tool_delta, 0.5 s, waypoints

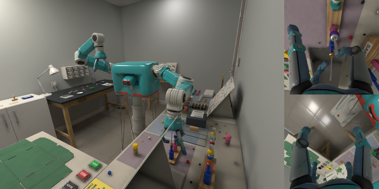R -301 99 1011, 0 100 0, 85 0 -53, 126, tips 0 -73 123, 72 0 123, 0 72 123, -72 0 123. L 117 394 518, -7 99 -8, 95 9 30, 25, tips 0 19 111, 93 0 112, 0 -19 111, -96 0 109. Base. Camera 496, -1 29 96, 100 5 0

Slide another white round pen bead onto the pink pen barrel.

R500500500500500500500 L523512428500500500503t500502500i501500498m500498500r501500500 B500500500
